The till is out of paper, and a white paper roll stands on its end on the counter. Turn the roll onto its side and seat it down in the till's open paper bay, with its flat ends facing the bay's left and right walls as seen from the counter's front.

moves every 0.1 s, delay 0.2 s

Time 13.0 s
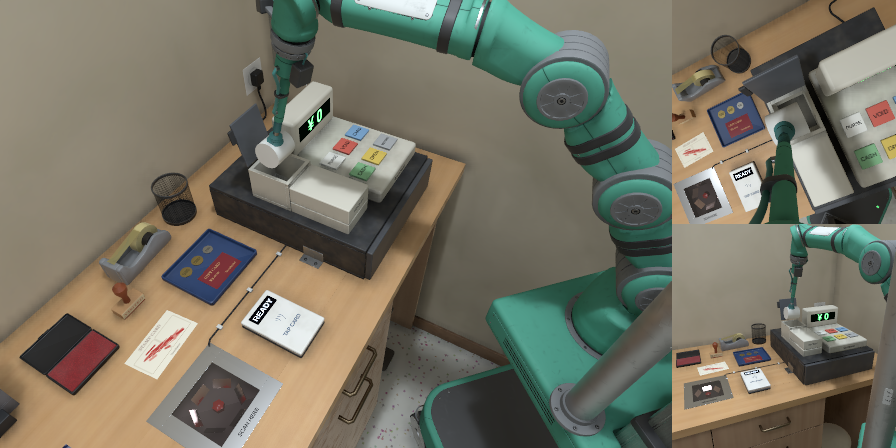C548 R471639432477597511569509571000e576582389

hold
hold
hold
hold
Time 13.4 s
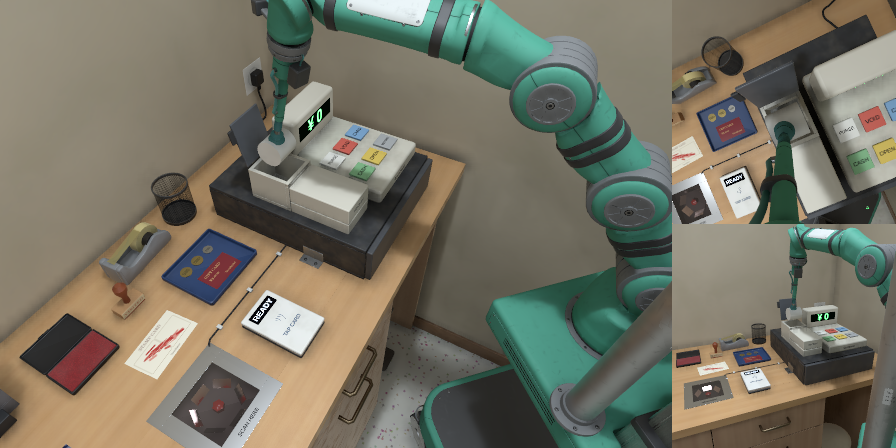C548 R471641435480597514569503572000e574584390

R500499502
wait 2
R500500501
hold
R500501501
R500506501
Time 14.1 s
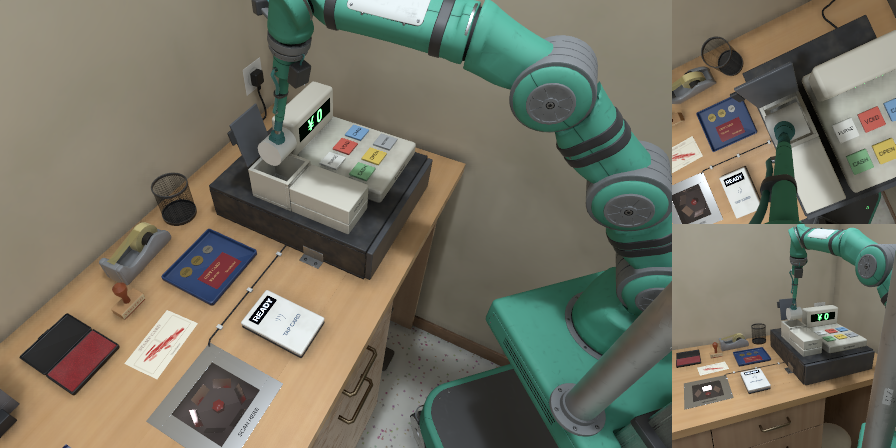C548 R471641435480597514569503572000e574584390

R499512501
R499517501
R500520500
R500523501501500500500
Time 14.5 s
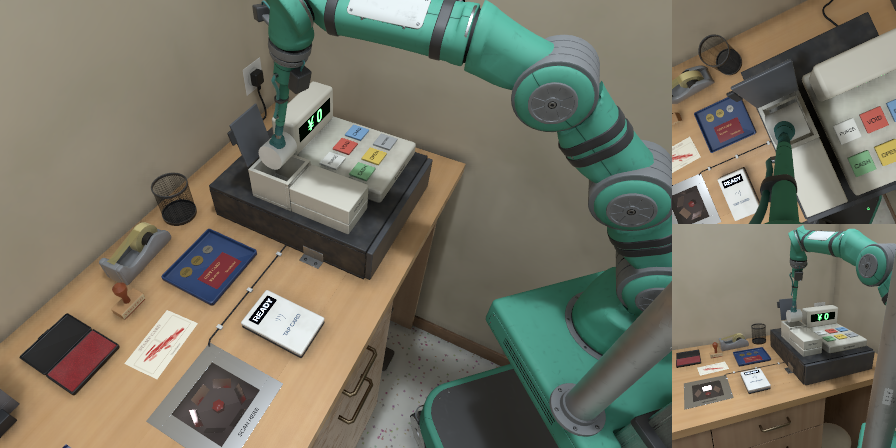C548 R471644435480597514569503572000e575583390

R500524501
R500525501
R499522501
R499519501
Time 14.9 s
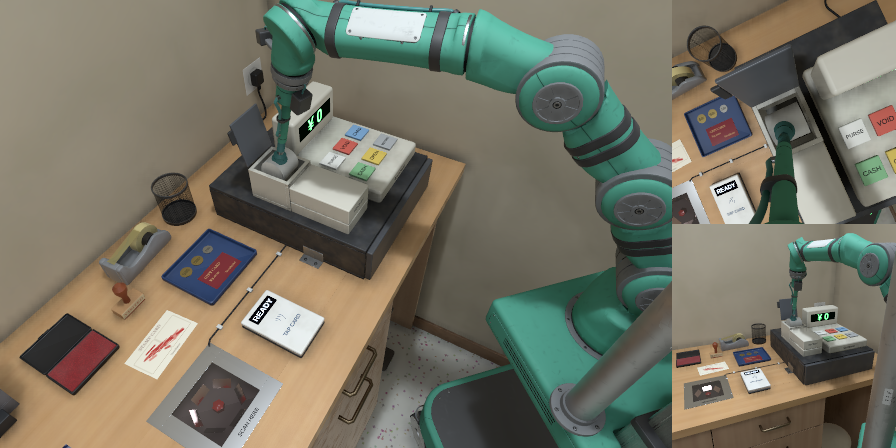C548 R471655435481597515569503572000e576583389

R500515501
R500512501
R500508501
R500504501
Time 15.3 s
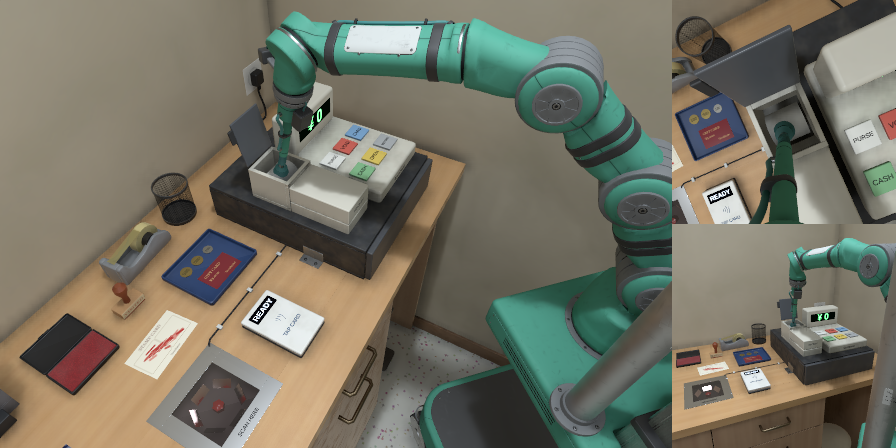C548 R471663435481597515569503572000e576583389

R500503501
hold
hold
R500503501499501499530
hold
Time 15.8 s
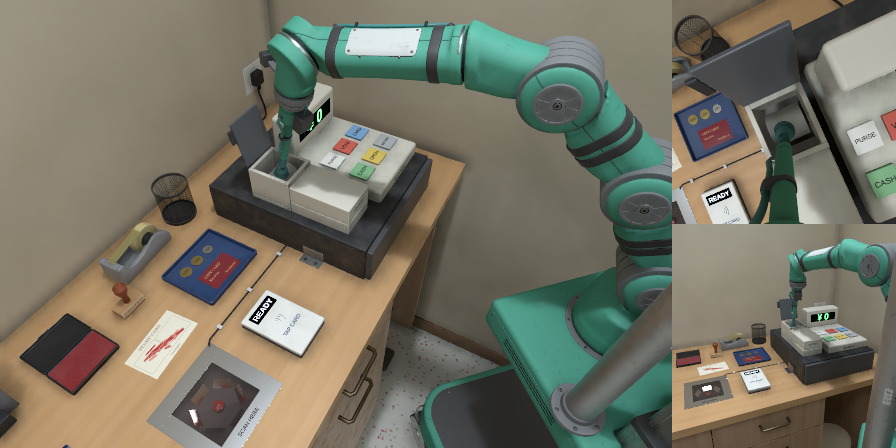C548 R471664435480597515569503572000e576583389

R500503501500500500500
hold
R501500500
hold
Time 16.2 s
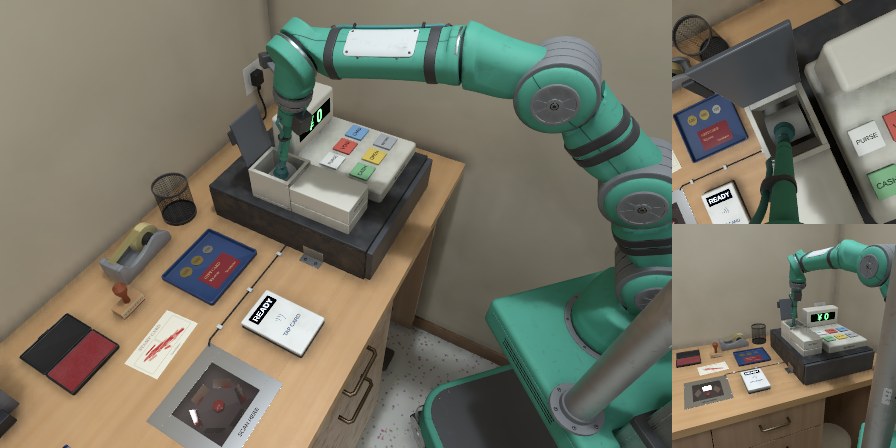C548 R471664435480597515569503572040e576584389

hold
R502497500
R502494500
R503490499
R505483497
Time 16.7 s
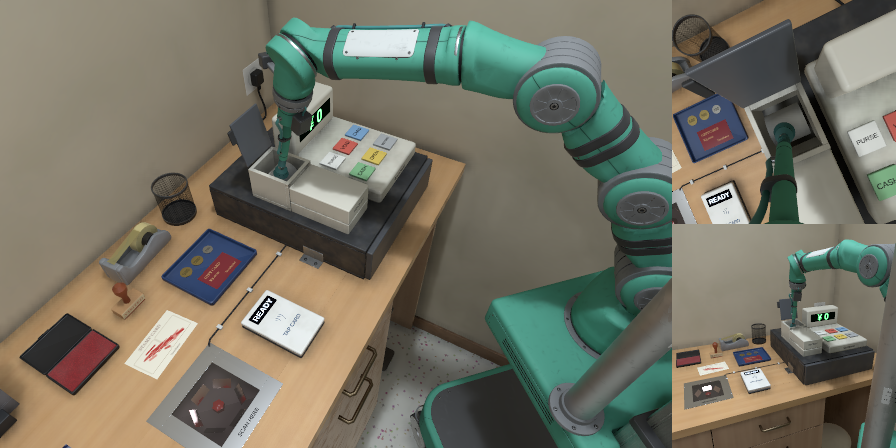C548 R471664435480597515569503572040e576584389

R506473496
R507466495
R508461494
R509460494
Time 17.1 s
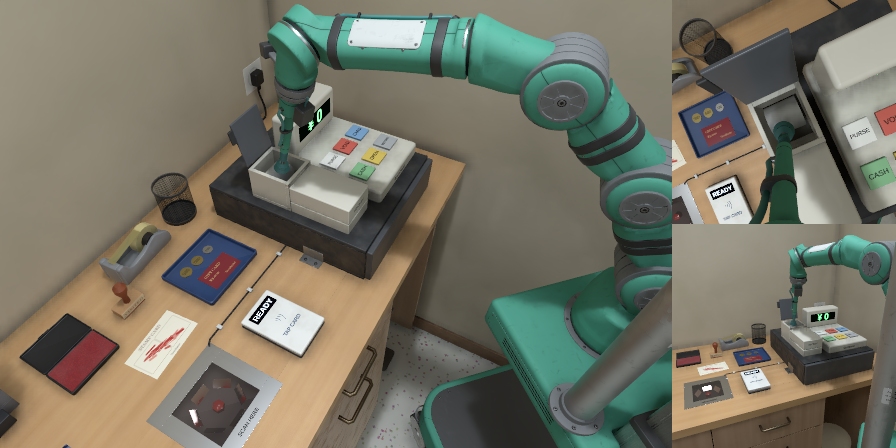C548 R472657434480597515569503572040e578581388

R509462495
R508468496
R506476496
R504485497
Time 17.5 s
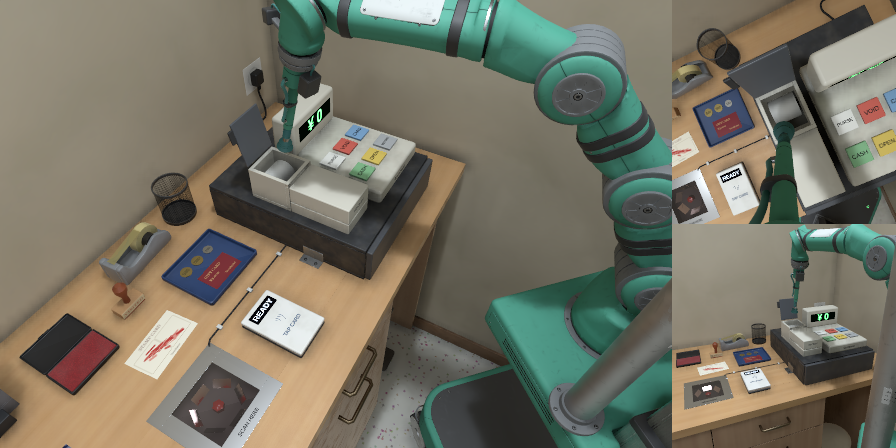C548 R476641432480597515569503572040e581578387

R502493499
hold
hold
hold
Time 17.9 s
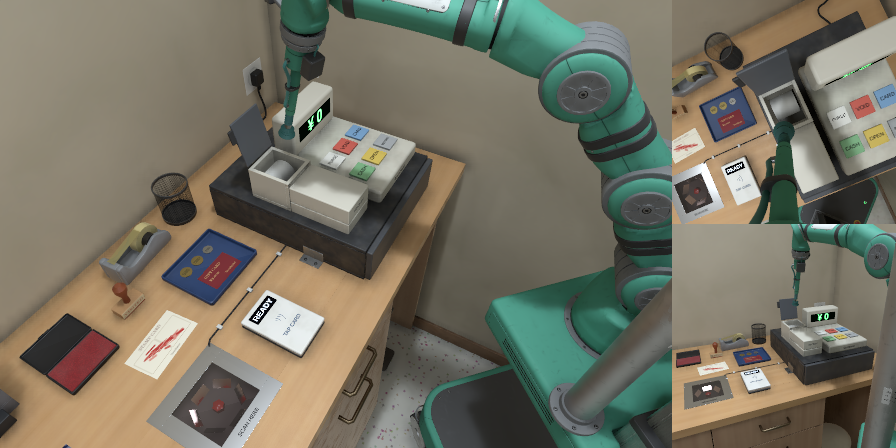C548 R477634431480597515569503572040e581578386

hold
R502498499
R503498499
hold
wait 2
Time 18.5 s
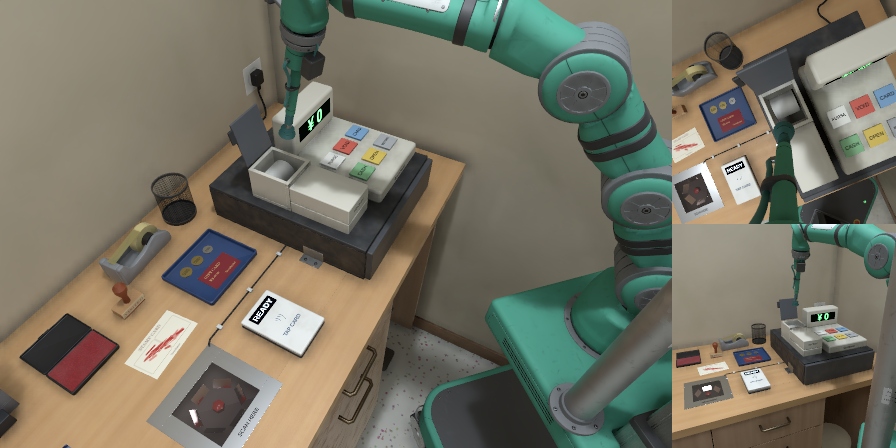C548 R477634431480597515569503572040e581577386

hold
hold
hold
hold
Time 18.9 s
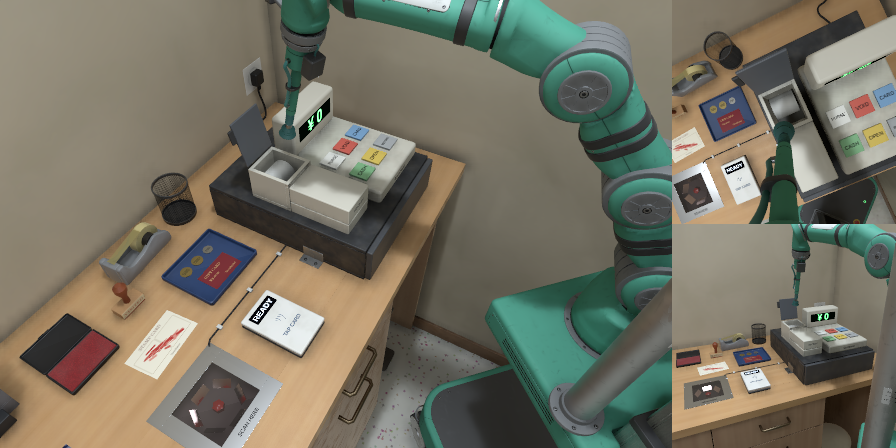C548 R477634431480597515569503572040e581577386

hold
hold
hold
hold
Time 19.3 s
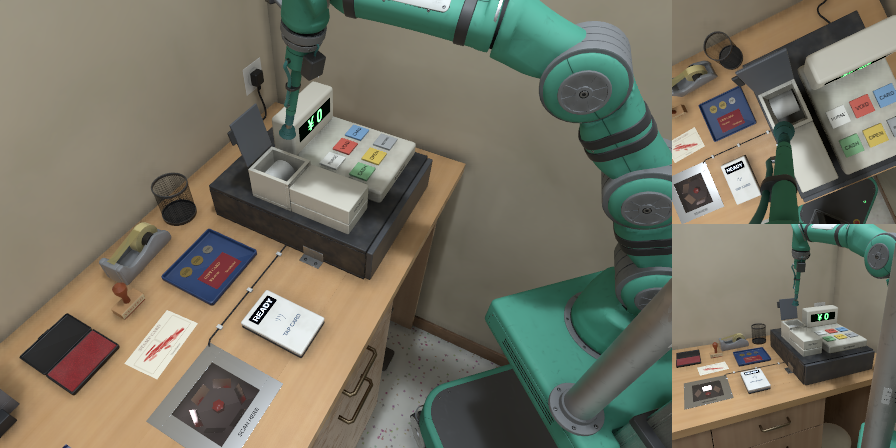C548 R477634431480597515569503572040e581577386

done
